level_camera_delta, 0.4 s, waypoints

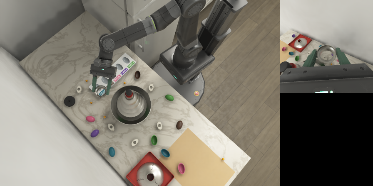R -183 904 292, -18 55 -82, -98 -1 21, 56. Camera 1266, 0 96 30, 100 0 0

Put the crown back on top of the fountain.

R590463500500493500492
